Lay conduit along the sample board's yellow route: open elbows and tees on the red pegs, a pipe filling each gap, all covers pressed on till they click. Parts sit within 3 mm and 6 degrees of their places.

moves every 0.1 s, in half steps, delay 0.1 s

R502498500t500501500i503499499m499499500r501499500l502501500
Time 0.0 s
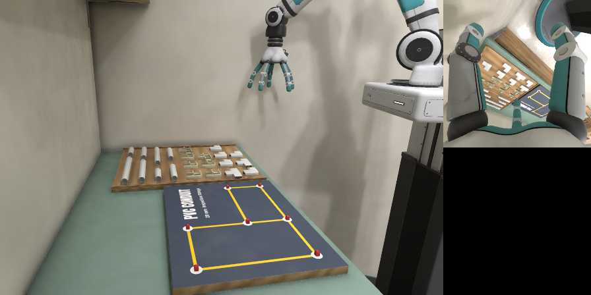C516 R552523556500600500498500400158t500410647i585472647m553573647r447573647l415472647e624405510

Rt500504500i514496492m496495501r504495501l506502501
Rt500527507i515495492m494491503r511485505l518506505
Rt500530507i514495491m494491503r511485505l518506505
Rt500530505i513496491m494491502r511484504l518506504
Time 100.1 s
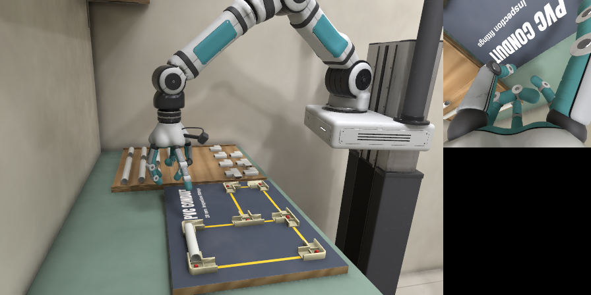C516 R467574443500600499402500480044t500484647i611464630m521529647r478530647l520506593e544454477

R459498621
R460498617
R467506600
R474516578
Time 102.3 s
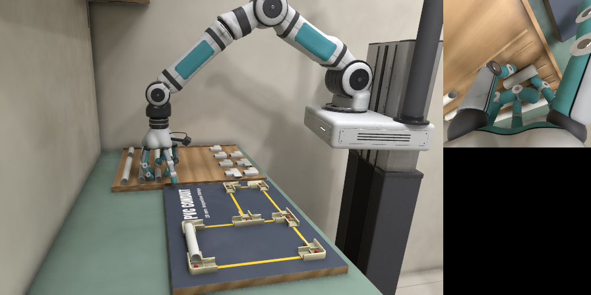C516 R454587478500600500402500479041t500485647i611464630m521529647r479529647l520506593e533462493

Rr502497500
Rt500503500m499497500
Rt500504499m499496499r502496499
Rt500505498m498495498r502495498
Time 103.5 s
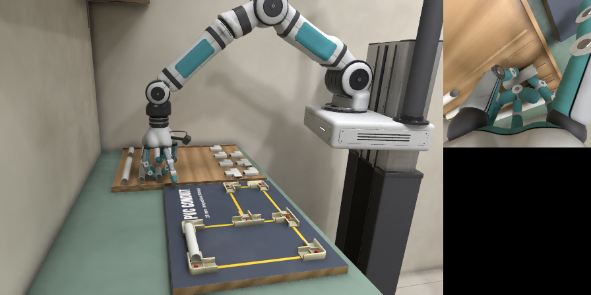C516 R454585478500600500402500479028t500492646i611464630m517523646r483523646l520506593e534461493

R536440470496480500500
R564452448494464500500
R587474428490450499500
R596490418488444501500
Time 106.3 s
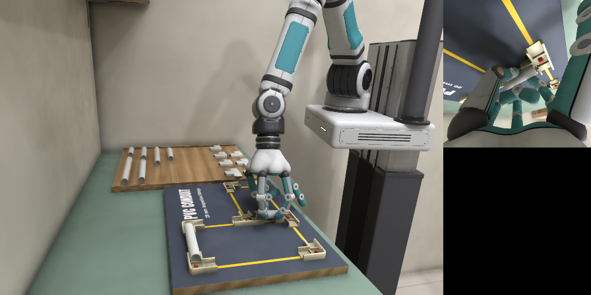C516 R530584412501595468522469407028t500491646i611464630m517523646r484523646l520506593e569439470

R500502502503500492500
R498500502503500490500
R498498500501500492500
hold
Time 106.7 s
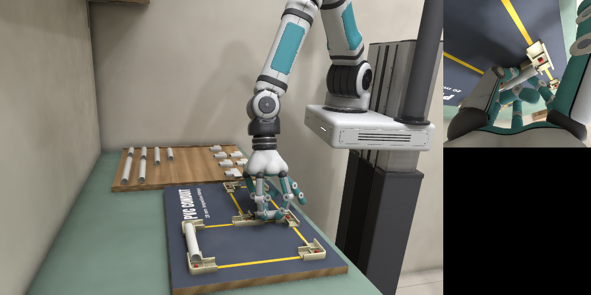C516 R529585412507595470520469407028t500491646i611464630m517523646r484523646l520506593e567440470

R502498502500500500500
hold
Rt500495500m506508500r494508500
Rt500491499m505507499r495507499
Rt500489499m505506498r495506498
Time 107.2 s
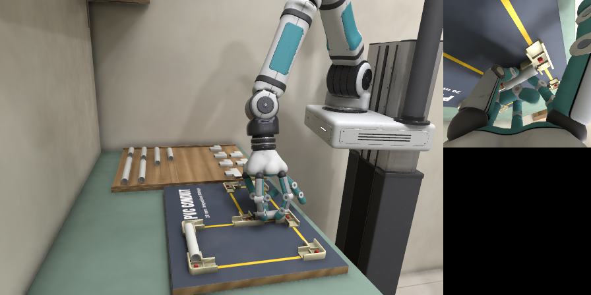C516 R529585412508595470519469407030t500491645i611464630m518524646r483524646l520506593e566441470

Rt500495500m503505500r496505500
Rt500501501m501502501r499502501
Rt500504502m500500502r500500502
Rm499499501
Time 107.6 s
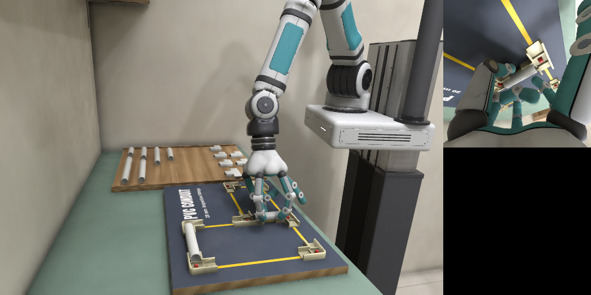C516 R529585412507595470519469407047t500483645i611464630m523531646r478531645l520506593e566441470

hold
hold
Rr500499500
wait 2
R500486506
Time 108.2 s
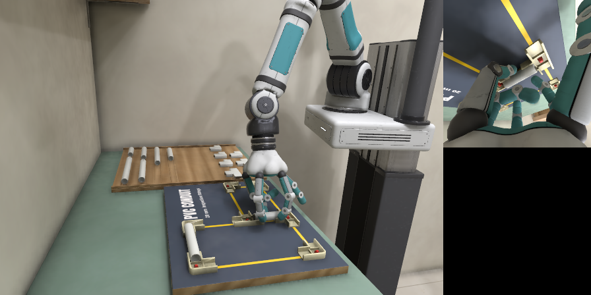C516 R529585412507595470519469407043t500486647i611464630m522530647r478530647l520506593e566441470

R497470512
R490456523502506498500
R479452537504514496500
R461464565506526494500
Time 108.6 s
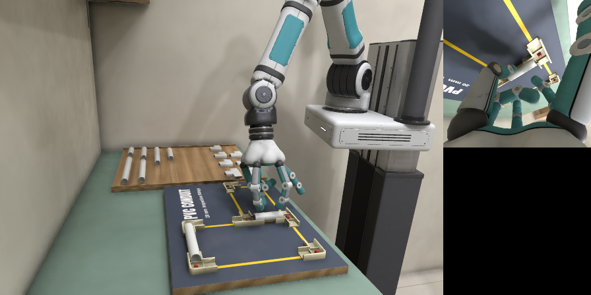C516 R527578415507595471516470406043t500486647i611464630m522530647r478530647l520506593e569438473

R445480594509534493500
R436490608511538491500
R436496610513540491500
R436498608513540493500
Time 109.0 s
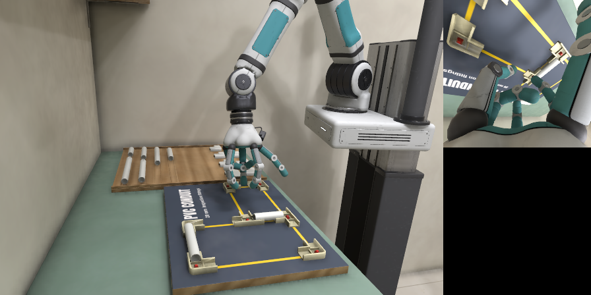C516 R515574436506597475489476404043t500486647i611464630m522530647r478530647l520506593e567435483

R436500608510538495500
R436500610510538495500
R434498610510540495500
R436498610510540495500
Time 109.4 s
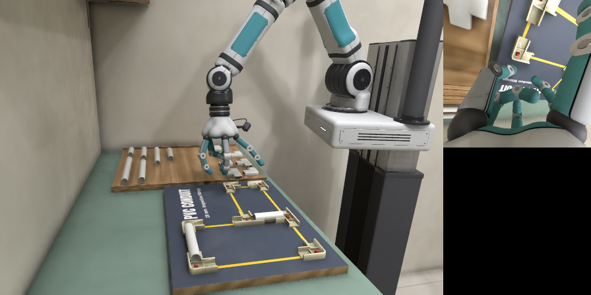C516 R500574460505598481460484410043t500486647i611464630m522530647r478530647l520506593e562436491

R436500610512540497500
R436500608512540497500
R436498608510540497500
R436498608510540499500
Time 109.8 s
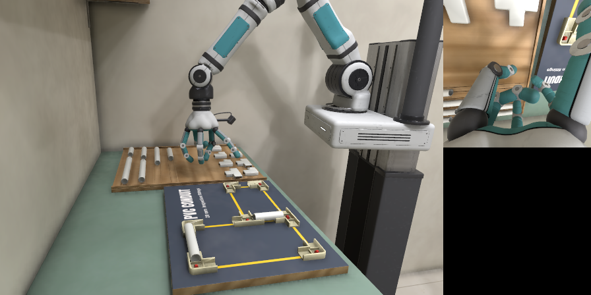C516 R483574487503599488431493428043t500486647i611464630m522530647r478530647l520506593e553440502

R436500610510540499500
R436500608510540499500
R436498608510540501500
R436498608510540501500
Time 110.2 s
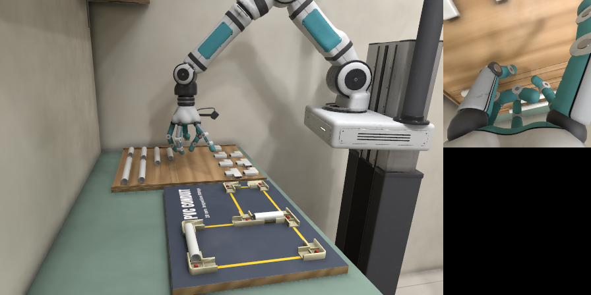C516 R470574508502600493414498449043t500486647i611464630m522530647r478530647l520506593e548444508

R438500606510538501500
R448508591508532503500
R461516569506526502500
R475526542504516502500
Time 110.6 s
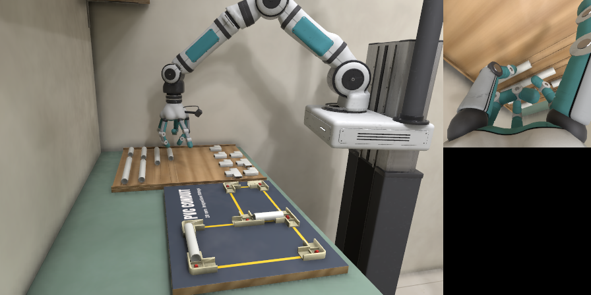C516 R458576529501600498404500474043t500486647i611464630m522530647r478530647l520506593e540452517

R489532519504508502500
R497520508
hold
hold
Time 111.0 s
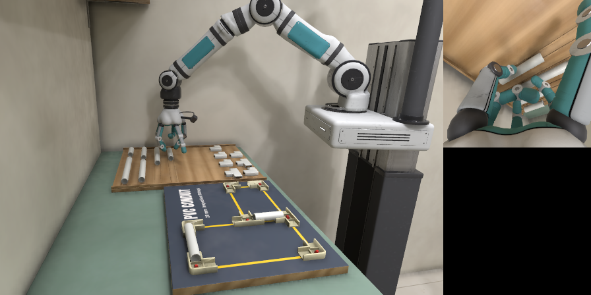C516 R455581533500600500402500479043t500486647i611464630m522530647r478530647l520506593e536458519

hold
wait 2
R502498498
hold
hold
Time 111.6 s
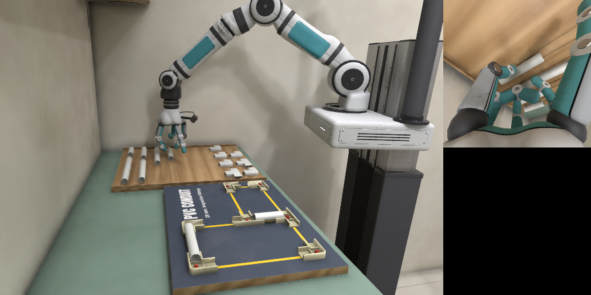C516 R455581533500600500402500479043t500486647i611464630m522530647r478530647l520506593e536458519

hold
Rt500498500
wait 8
R502510500
R502522502
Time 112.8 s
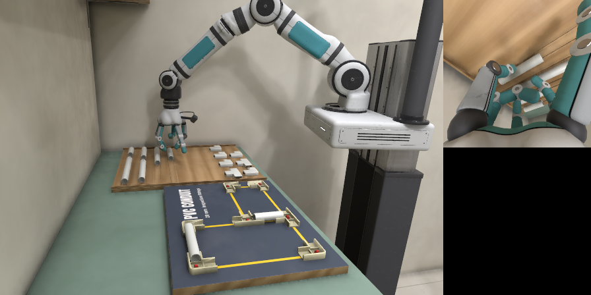C516 R455581533500600500402500479044t500484647i611464630m522530647r478530647l520506593e536458519

R502524502
R502520502
R502512500
R502508500
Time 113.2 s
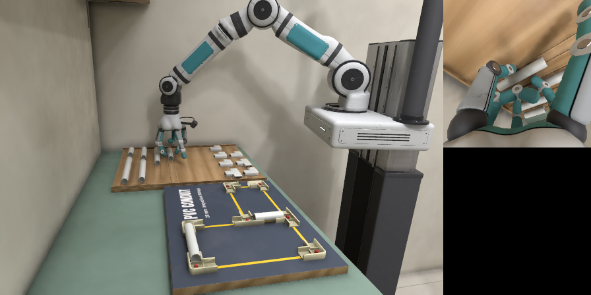C516 R455586533500600500402500479044t500484647i611464630m522530647r478530647l520506593e534460519

hold
hold
hold
Rt500508500m495493500r505493500
hold
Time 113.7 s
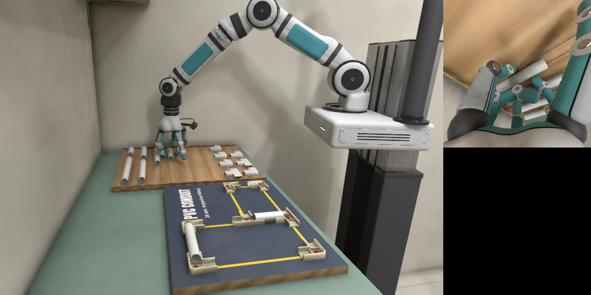C516 R455587533500600500402500479044t500484647i611464630m522530647r478530647l520506593e534461519

hold
hold
Rt500503499m498498499r502498499
Rt500505498m497497499r503497499
Rt500506498m496496499r503496498
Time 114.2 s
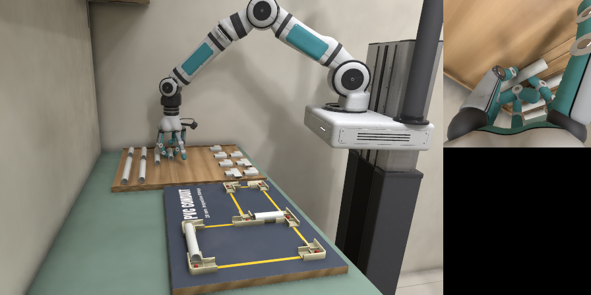C516 R455587533500600500402500479030t500490647i611464630m518524647r482524647l520506593e534461519

Rt500506497m495495499r504495498
Rt500506497m496494498r503494498
Rt500506496m496493498
hold
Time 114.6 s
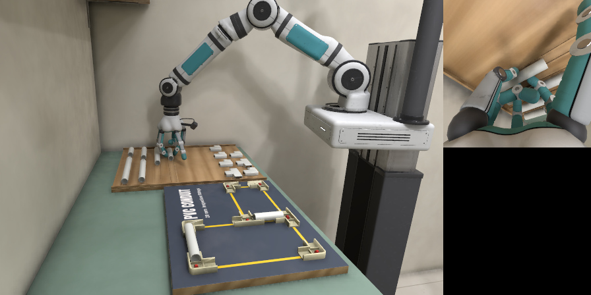C516 R455587533500600500402500479028t500492647i611464630m516524647r483524647l520506593e534461519

hold
R502484500
R504468498500498500500
R513450483500488500500
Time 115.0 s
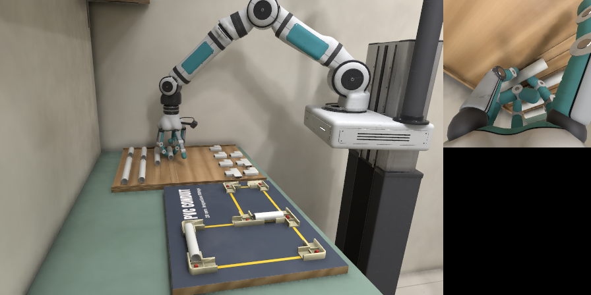C516 R455585533500600500402500479028t500491647i611464630m516523647r483523647l520506593e534460519

R527440462500476500500
R545452433500456500500
R561474408500440500500
R567490398500434498500
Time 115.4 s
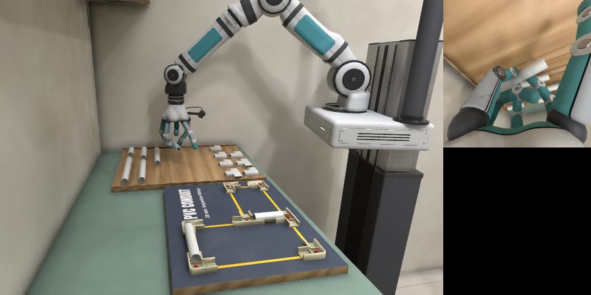C516 R462575522499600500411500455028t500491647i611464630m516523647r483523647l520506593e542451515

R565496398498434498500
R565498398498434500500
R567498398500434500500
R567498398500434500500
